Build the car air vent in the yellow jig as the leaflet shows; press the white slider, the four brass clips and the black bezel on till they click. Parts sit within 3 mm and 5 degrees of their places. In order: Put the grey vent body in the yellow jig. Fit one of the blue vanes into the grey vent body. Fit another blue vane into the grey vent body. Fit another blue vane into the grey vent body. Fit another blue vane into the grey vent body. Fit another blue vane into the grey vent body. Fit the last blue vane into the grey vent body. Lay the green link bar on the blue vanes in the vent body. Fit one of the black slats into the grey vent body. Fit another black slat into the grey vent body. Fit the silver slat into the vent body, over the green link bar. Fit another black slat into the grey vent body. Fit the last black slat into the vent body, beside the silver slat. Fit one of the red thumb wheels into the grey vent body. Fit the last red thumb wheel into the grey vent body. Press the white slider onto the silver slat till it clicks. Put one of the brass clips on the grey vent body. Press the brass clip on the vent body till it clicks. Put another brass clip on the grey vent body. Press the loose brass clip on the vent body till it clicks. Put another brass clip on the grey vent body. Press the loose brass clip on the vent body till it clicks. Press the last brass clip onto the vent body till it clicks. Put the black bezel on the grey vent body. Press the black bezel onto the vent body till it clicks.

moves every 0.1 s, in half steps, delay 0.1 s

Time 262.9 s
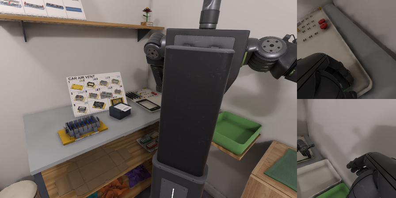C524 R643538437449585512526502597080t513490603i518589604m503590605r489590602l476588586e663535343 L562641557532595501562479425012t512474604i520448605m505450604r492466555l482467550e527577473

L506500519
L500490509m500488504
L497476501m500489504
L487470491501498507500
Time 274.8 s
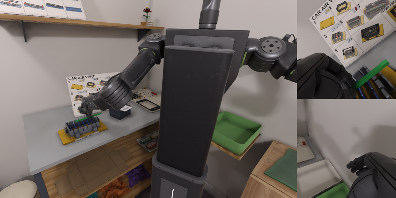C524 R643537437449585512526502597080t513490603i518589604m503590605r489590602l476588586e663535343 L406624450487597520563524426003t512470604i520455606m506454606r492465552l482467547e469553375

L467522481499494502500
hold
hold
hold
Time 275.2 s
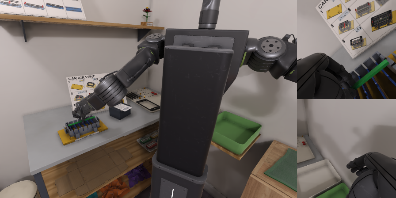C524 R643537437449585512526502597080t513490603i518589604m503590605r489590602l476588586e663535343 L401627446486597519565524428003t512470604i520455606m506454606r492465552l482467547e466551377

hold
hold
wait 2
L501502503
hold
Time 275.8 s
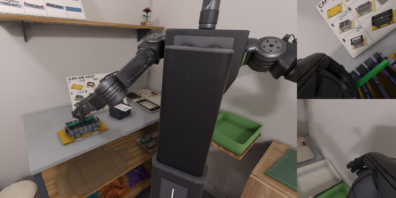C524 R643537437449585512526502597080t513490603i518589604m503590605r489590602l476588586e663535343 L400627446485597519565524428003t512470604i520455606m506454606r492465552l482467547e466551377

hold
hold
L500504500499502502500
L500508500499504502500
L500514500
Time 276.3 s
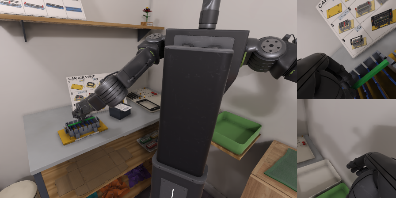C524 R643537437449585512526502597080t513490603i518589604m503590605r489590602l476588586e663535343 L401627446485597519565524428003t512470604i520455606m506454606r492465552l482467547e466552377

L500520500
L500524500
L500524500
L500520500
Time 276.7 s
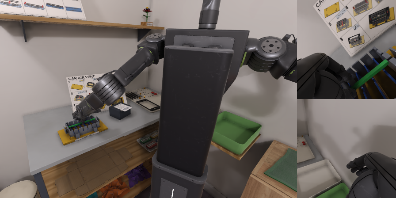C524 R643537437449585512526502597080t513490603i518589604m503590605r489590602l476588586e663535343 L401631446485597519564524427003t512470604i520455606m506454606r492465552l482467547e463550379

L500516500
L500510500
hold
hold
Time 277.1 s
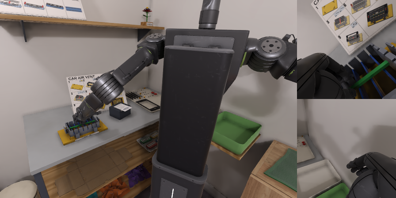C524 R643537437449585512526502597080t513490603i518589604m503590605r489590602l476588586e663535343 L401633446485597519564524427003t512470604i520455606m506454606r492465552l482467547e462550380

hold
hold
hold
L501492503
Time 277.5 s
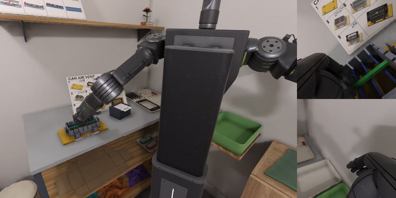C524 R643537437449585512526502597080t513490603i518589604m503590605r489590602l476588586e663535343 L401633446485597519564524427003t512470604i520455606m506454606r492465552l482467547e462550380

L501480503
L501470503500498500500
L500468500501496498500
L500478500
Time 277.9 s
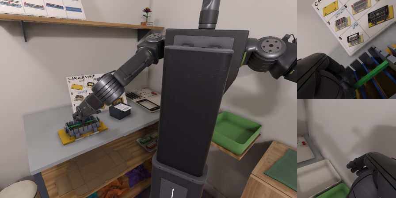C524 R643537437449585512526502597080t513490603i518589604m503590605r489590602l476588586e663535343 L401631446485597519564524427003t512470604i520455606m506454606r492465552l482467547e464551378

hold
L499496502500498500500
hold
hold
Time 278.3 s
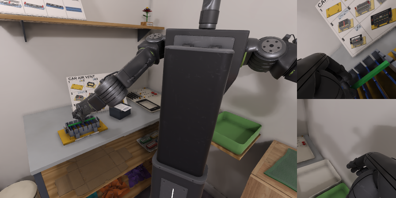C524 R643537437449585512526502597080t513490603i518589604m503590605r489590602l476588586e663535343 L401628446485597519565524428003t512470604i520455606m506454606r492465552l482467547e466552377

hold
hold
hold
L499504502
L499512502
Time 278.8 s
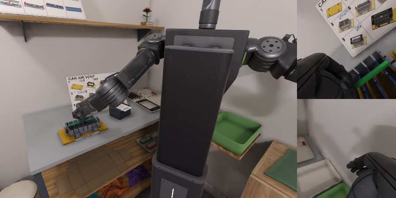C524 R643537437449585512526502597080t513490603i518589604m503590605r489590602l476588586e663535343 L401628446485597519566524428003t512470604i520455606m506454606r492465552l482467547e467553377

L501518503
L502524501
L500524500
L499522502
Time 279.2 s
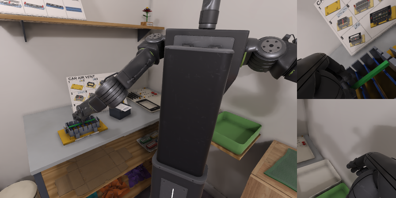C524 R643537437449585512526502597080t513490603i518589604m503590605r489590602l476588586e663535343 L401631446485597519566524429003t512470604i520455606m506454606r492465552l482467547e466553378

L499518502
hold
hold
hold
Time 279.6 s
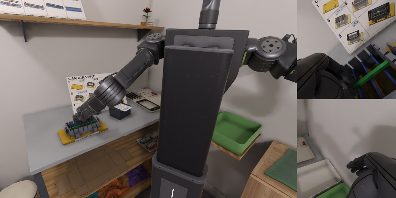C524 R643537437449585512526502597080t513490603i518589604m503590605r489590602l476588586e663535343 L401634446485597519566524429003t512470604i520455606m506454606r492465552l482467547e465553379

hold
hold
Lt501497500i500501500
Lt500499500i500501500m500501500
Lt500501500i500499500m500499500
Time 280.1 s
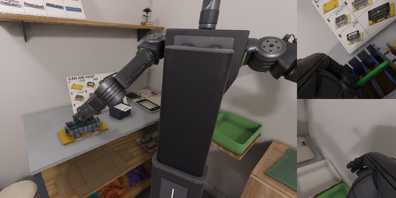C524 R643537437449585512526502597080t513490603i518589604m503590605r489590602l476588586e663535343 L401634446485597519566524429003t513470605i520455606m506454606r492465552l482467547e465553379

Lt500501500i500498500m500498500
Lt500502500i500497500m500497500
Lt500503500i500496500m500497500
Lt500504500i500495500m500496500
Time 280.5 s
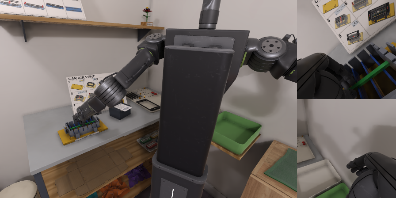C524 R643537437449585512526502597080t513490603i518589604m503590605r489590602l476588586e663535343 L401634446485597519566524428008t512473605i520453606m506451606r492465552l482467547e465553379

Lt500501500i500495500
Li500496500
Li500497500m500498500r500500501l500500501
Li500499500r500500502
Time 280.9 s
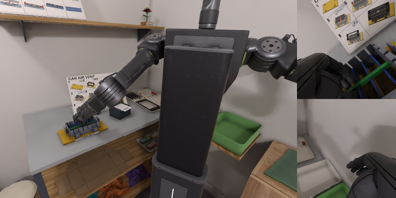C524 R643537437449585512526502597080t513490603i518589604m503590605r489590602l476588586e663535343 L401634446485597519566524428013t512474605i520448605m506448606r492465552l482467547e465553379

hold
L500492500r500500502l500500501
L500470500l500500501
L500452500l500500501
L500442500r500501501l500500501e529500479
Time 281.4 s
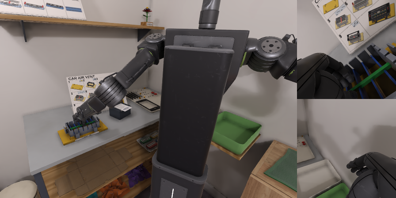C524 R643537437449585512526502597080t513490603i518589604m503590605r489590602l476588586e663535343 L401631446485597519566524428014t512474605i520447605m506447606r492466555l482467549e466553378

L502448501e525498481
Le514498489
L501486503
hold
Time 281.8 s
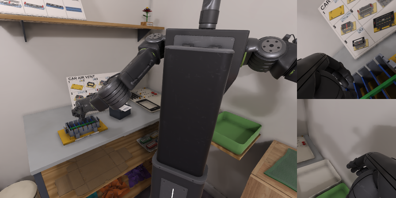C524 R643537437449585512526502597080t513490603i518589604m503590605r489590602l476588586e663535343 L401624446485597519566524428014t512474605i520447605m506447606r492466555l482467550e469553376

hold
hold
L506482514t500499500i500502500m500502500
L514466530500498500500
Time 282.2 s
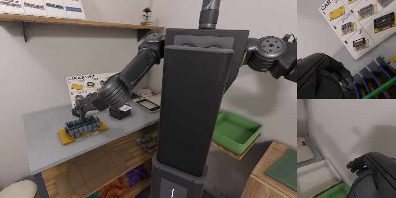C524 R643537437449585512526502597080t513490603i518589604m503590605r489590602l476588586e663535343 L401623446485597519566524428014t512474605i520447605m506447606r492466555l482467550e469553375

L526458542497490501500
L534458548494480504500e562572520
L540460554493468505500e562580533
L541460556492460507500e553574542
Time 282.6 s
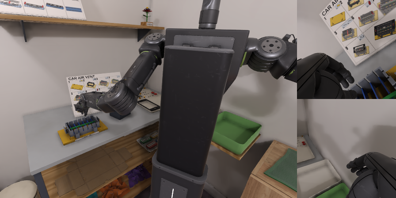C524 R643537437449585512526502597080t513490603i518589604m503590605r489590602l476588586e663535343 L405617452484597517569523431011t512473605i520449605m506449606r492466555l482467550e476560377

L544460560492456507500e538566550
L544460560490454506500e518556554
L545460563490454506500e503550562
L545460563489454508500e502554577
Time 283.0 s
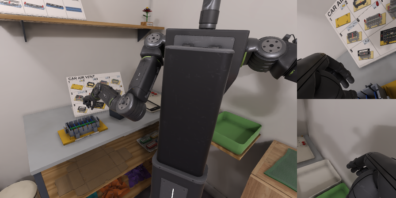C524 R643537437449585512526502597080t513490603i518589604m503590605r489590602l476588586e663535343 L412611461478597508582523448011t512473605i520449605m506449606r492466555l482467550e484572384

L546462561490456506500e505556589
L543462562492458507500e547580629
L540462563492458507500e615598691
L542464563490458506500e655584736
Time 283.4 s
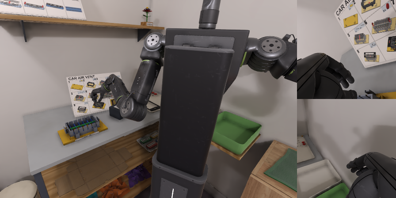C524 R643537437449585512526502597080t513490603i518589604m503590605r489590602l476588586e663535343 L419604471473596497592524470011t512473605i520449605m506449606r492466555l482467550e486582399

L546470565487458503500e652546741
L545470567487458503500e624504721
L541468570487458503500e597474696
L537464574490460502500e577454677
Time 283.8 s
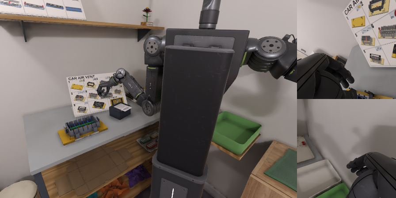C524 R643538437449585512526502597080t513490603i518589604m503590605r489590602l476588586e663535343 L426598481473595486596526493011t512473605i520449605m506449606r492466555l482467550e509592436

L535458587496460500500e565434671
L537452601500458496500e556412671
L536448612503458495500e546388668
L533448617504456493500e535368658
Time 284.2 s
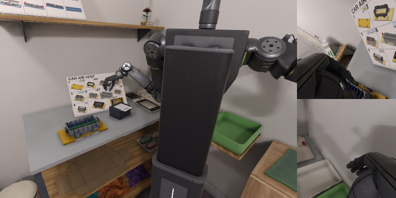C524 R643537437449585512526502597080t513490603i518589604m503590605r489590602l476588586e663535343 L433592494478595477595526516011t512473605i520449605m506449606r492466555l482467550e521583466

L528446619505456494500e521350647
L526448618505456494500e507334633
L523448614505458494500e491318616
L524450608505462494500e474308597
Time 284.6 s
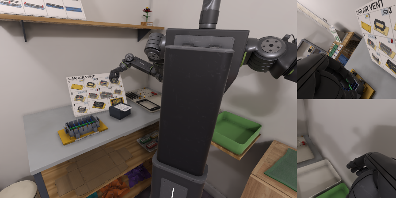C524 R643538437449585512526502597080t513490603i518589604m503590605r489590602l476588586e663536343 L439583514489596475588521542011t512473605i520449605m506449606r492466555l482467550e526559492

L519456592506468496500e461324570
L516466571506478496500e454358547
L509476545505488498500e469404522
L504488522503494499500e479448510
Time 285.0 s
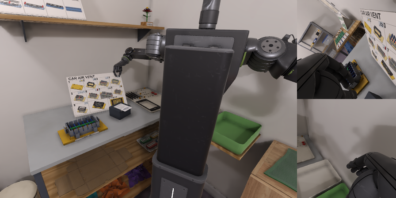C524 R643537437449585512526502597080t513490603i518589604m503590605r489590602l476588586e663536343 L443576531497597476578517560011t512473605i520449605m506449606r492466555l482467550e519526507

Le492480503
L500498500
hold
hold
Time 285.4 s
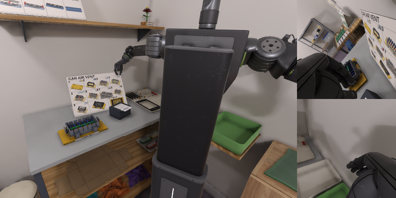C524 R643538437449585512526502597080t513490603i518589604m503590605r489590602l476588586e663536343 L443575533498597477577517562011t512473605i520449605m506449606r492466555l482467550e518523507

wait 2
L498498495
hold
L498498495
hold
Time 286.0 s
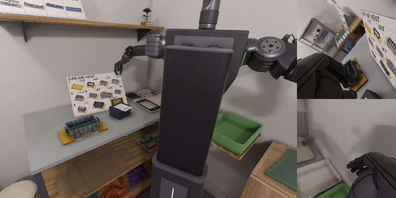C524 R643537437449585512526502597080t513490603i518589604m503590605r489590602l476588586e663536343 L443575533498597477577517562011t512473605i520449605m506449606r492466555l482467550e518523507

hold
hold
B502502495
B509508482
B517515464
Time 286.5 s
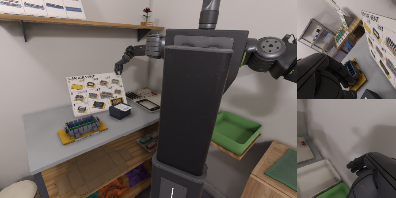C524 R643537436449585513527502596080t513490603i518589604m503590605r489590602l476588586e663536343 L445574535498597477577516561011t512473605i520449605m506449606r492466555l482467550e519523508

B524521449
B529525440
B531527436
B530527437
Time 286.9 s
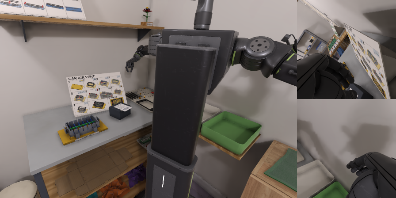C524 R645537435452585521542502591080t513490603i518589604m503590605r489590602l476588586e652535339 L465575564494597477586517548011t512473605i520449605m506449606r492466555l482467550e532523523

B527524444
B521518455
B513511471
B505505489
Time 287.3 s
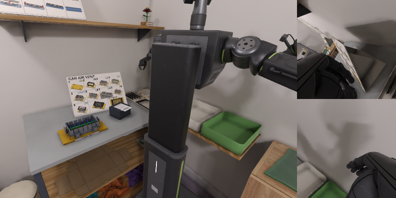C524 R648538434456585528556502583080t513490603i518589604m503590605r489590602l476588586e635536337 L490575590490597478593517533011t512473605i520449605m506449606r492466555l482467550e553523540

hold
hold
hold
hold
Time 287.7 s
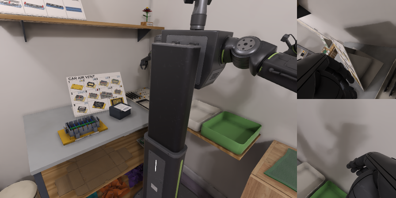C524 R647537433456585528556502583080t513490603i518589604m503590605r489590602l476588586e635536337 L490574589490597479593516533011t512473605i520449605m506449606r492466555l482467550e553523540

hold
R498504500 L500506500
R497516496e500518500 L496516498e500518500
R497534496e502536500 L497534496e500536500
